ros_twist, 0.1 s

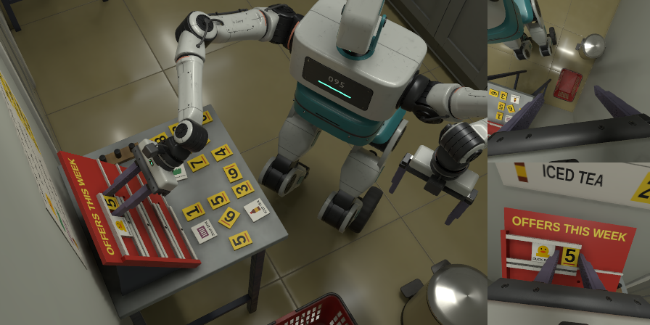R 746 -268 230, 72 -40 -57, -48 -88 0, 48. L 376 338 311, 0 0 -100, 0 100 0, 128. Camera 1073 293 1464, -42 -26 -87, -56 83 2

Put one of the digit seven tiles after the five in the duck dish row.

right_twist: {linear: {x: -0.076, y: 0.033, z: 0.048}, angular: {x: 0.03, y: 0.03, z: 0.00}}
right_gripper: {position: 0.048}
left_twist: {linear: {x: 0.000, y: 0.000, z: 0.000}, angular: {x: 0.00, y: 0.00, z: 0.00}}
left_gripper: {position: 0.128}
